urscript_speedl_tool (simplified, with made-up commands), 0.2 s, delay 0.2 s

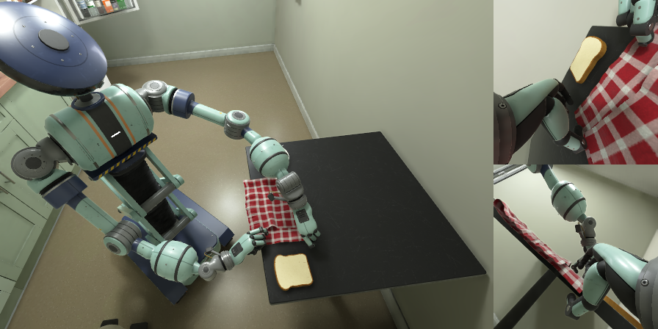R 20 833 366, 77 55 31, 44 -82 37, 36, tips 15 12 112, 15 82 113, 6 44 74, -10 40 66. L 191 811 377, 45 89 3, -10 1 99, 30, tips 16 -16 107, 16 -78 108, 6 -44 75, -10 -40 66. Camera 826, -4 75 66, 100 5 0

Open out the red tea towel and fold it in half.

right: speedl(in_tool([-0.001, 0.001, -0.002, 0.00, 0.00, 0.00]), a=5)
right: rq_move(177)
right: set_thumb([0.005, 0.024, -0.021])
right: set_index([0.005, -0.021, -0.021])
right: set_middle([0.000, 0.000, 0.000])
right: set_ring([0.000, 0.000, 0.000])
left: speedl(in_tool([0.008, -0.003, 0.008, 0.00, 0.00, 0.00]), a=5)
left: rq_move(176)
left: set_thumb([0.000, 0.000, 0.000])
left: set_index([0.000, 0.000, 0.000])
left: set_middle([0.000, 0.000, 0.000])
left: set_ring([0.000, 0.000, 0.000])
